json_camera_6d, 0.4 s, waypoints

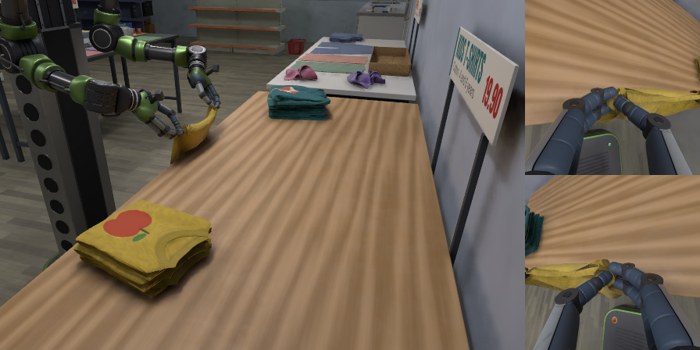R -251 -130 1152, 68 55 48, -14 75 -65, 0, tips 0 -8 145, 12 3 147, -12 4 146. L -173 -244 1377, 45 88 -16, -40 4 -92, 0, tips 0 8 145, 12 -3 147, -12 -5 147. Base. Camera 504, 0 -89 -45
{"right": {"position": [-0.251, -0.130, 1.152], "rotation": [0.717, -0.375, -0.587, -0.143, 0.746, -0.650], "gripper": 0.000, "thumb": [0.000, -0.008, 0.145], "index": [0.012, 0.003, 0.147], "middle": [-0.012, 0.004, 0.146]}, "left": {"position": [-0.173, -0.244, 1.377], "rotation": [0.798, -0.479, -0.365, -0.397, 0.038, -0.917], "gripper": 0.000, "thumb": [0.000, 0.008, 0.145], "index": [0.012, -0.003, 0.147], "middle": [-0.012, -0.005, 0.147]}, "base": [0.000, 0.000, 0.000]}

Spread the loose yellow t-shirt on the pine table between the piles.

{"right": {"position": [-0.253, -0.132, 1.152], "rotation": [0.716, -0.376, -0.588, -0.143, 0.746, -0.651], "gripper": 0.000, "thumb": [0.000, 0.025, 0.123], "index": [0.012, -0.023, 0.131], "middle": [-0.012, -0.021, 0.131]}, "left": {"position": [-0.175, -0.245, 1.377], "rotation": [0.797, -0.480, -0.365, -0.397, 0.038, -0.917], "gripper": 0.000, "thumb": [0.000, -0.025, 0.122], "index": [0.012, 0.025, 0.130], "middle": [-0.012, 0.021, 0.131]}, "base": [0.009, 0.000, 0.000]}
